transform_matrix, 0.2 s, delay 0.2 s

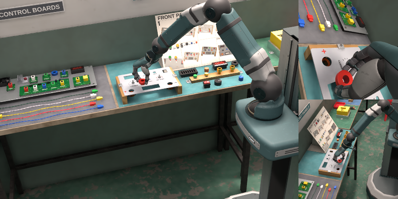R 436 -480 96, -1 0 -100, 60 -80 -1, 31, tips 15 23 124, 21 69 125, 5 70 125. Base. Camera 742 1171 1117, -16 -81 -56, -97 24 -6
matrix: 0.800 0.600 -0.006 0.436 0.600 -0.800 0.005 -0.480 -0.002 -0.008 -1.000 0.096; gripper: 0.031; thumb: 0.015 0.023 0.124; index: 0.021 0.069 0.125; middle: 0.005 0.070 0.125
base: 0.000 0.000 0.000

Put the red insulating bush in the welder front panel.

matrix: 0.761 0.649 -0.001 0.492 0.649 -0.761 0.005 -0.480 0.003 -0.005 -1.000 0.079; gripper: 0.017; thumb: 0.016 0.037 0.121; index: 0.021 0.060 0.123; middle: 0.005 0.065 0.123
